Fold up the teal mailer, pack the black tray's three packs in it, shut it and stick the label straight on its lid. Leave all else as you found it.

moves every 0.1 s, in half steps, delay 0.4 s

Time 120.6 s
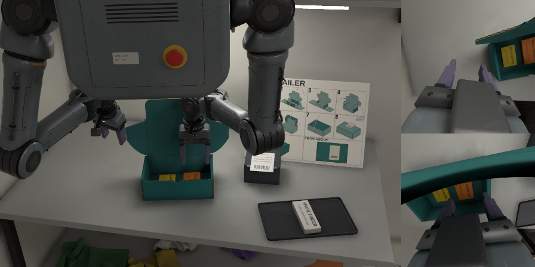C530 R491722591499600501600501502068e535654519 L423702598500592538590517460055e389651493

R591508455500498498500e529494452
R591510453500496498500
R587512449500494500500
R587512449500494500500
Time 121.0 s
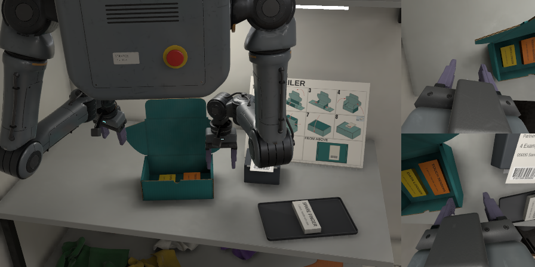C530 R512722582499600500600501502068e539655505 L423702598500592538590517460055e389651493

R587512451500496500500
R587512451500496500500
R587512449500496500500e553478461
R587510449500496500500e557474463
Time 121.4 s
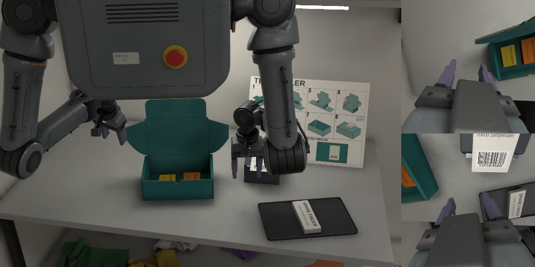C530 R532724571499600500600501506065e545653493 L423702598500592538590517460055e389651493

R587510451500494500500e553470463
R587512451
R587512449500496498500
R583510453500496498500
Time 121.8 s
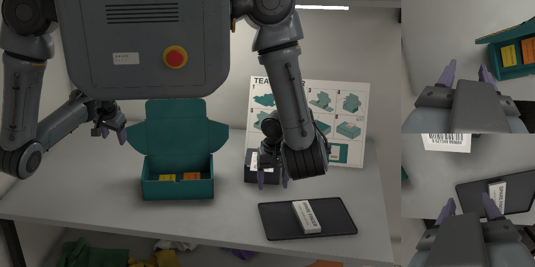C530 R551727560499600500600501509065e555649484 L423702598500592538590517460055e389651493

R550506473500496500500
R514502492
hold
hold
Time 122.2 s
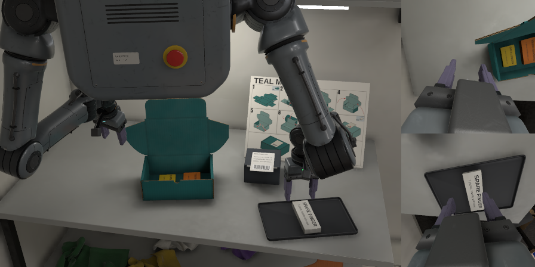C530 R571729549500600500599500513065e566642475 L423702598500592538590517460055e389651493

R498540500500502500495
R492576502
R492568500
R498542500
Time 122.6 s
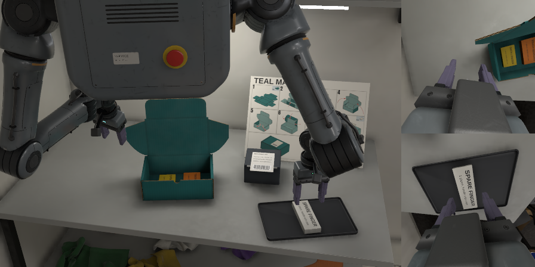C530 R574730547500600500599500514065e570639473 L423702598500592538590517460055e389651494

R502524500
R500514500
R498506500
hold
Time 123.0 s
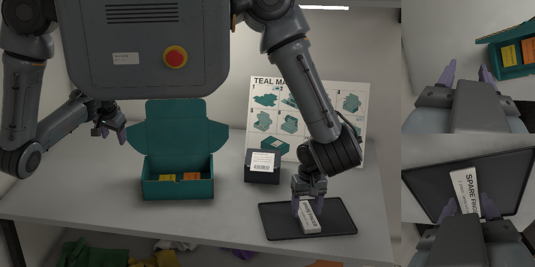C530 R574742547499600500599501513060e570640476 L423702598500592538590517460055e389651494

hold
R500500500500500500460
R500502500500500500460
R500500500500500500460
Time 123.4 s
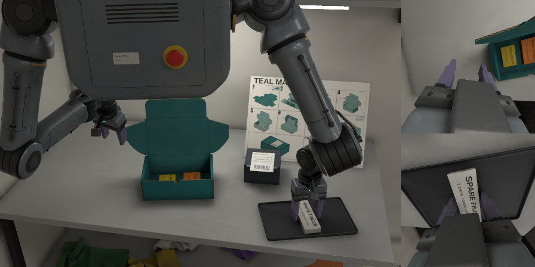C530 R574745547499600500599500513060e570641477 L423702598500592538590517460055e389651494

hold
R500500500
R500502500500500500460
R500502500500500500490
R500502500500500500490
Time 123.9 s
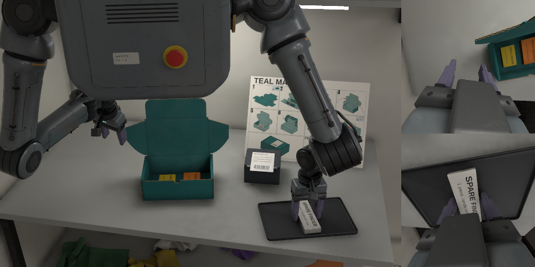C530 R574745547499600500599500513059e570641477 L423702598500592538590517460055e389651494

R500502500500500500490
hold
R500494500
R500456500
R496418502500498500500
R484410514498490500500
R466422530498482500500
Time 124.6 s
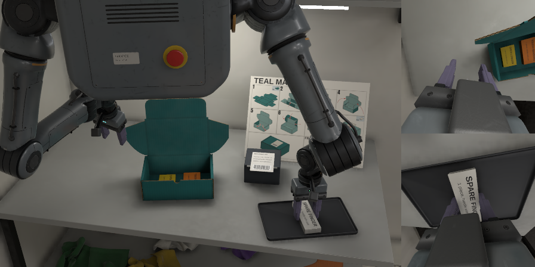C530 R574745547499600500599501513048e570641477 L423702598500592538590517460055e389651494

R445452547500474500500
R433480557500466500500
R429492561498464500500
R429494561500464500500
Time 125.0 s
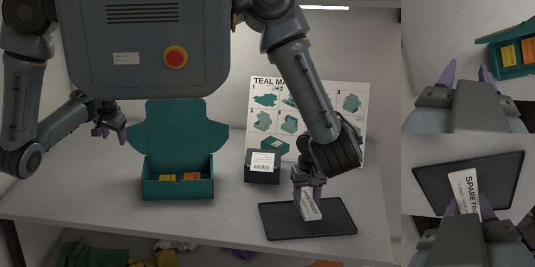C530 R572731548499600500599501516048e569640474 L423703598500592538590517460055e389651493

R427494561500464500500
R429494559500464500500
R429494561500464500500
R429494559500462502500
